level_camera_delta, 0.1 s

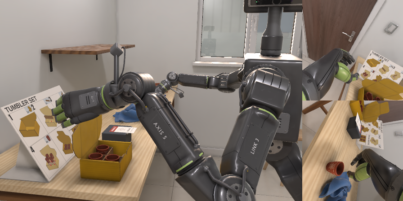R -22 404 1480, -53 78 33, -52 1 -85, 11, tips 15 28 125, 15 65 125, 6 43 75, -10 40 66, -22 39 60. L -201 192 693, -38 48 79, 90 -1 44, 40, tips 15 -19 124, 21 -74 126, 4 -74 125, -12 -75 122, -27 -77 109. Base. Camera 507, 0 24 97, 100 -1 0

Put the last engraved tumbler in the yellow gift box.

R499505498500500500501t500500499i500500500m500500500r500500500l500500500 L500500500500500500501t499500501i500499500m500500500r500500500l500500500 B500500500
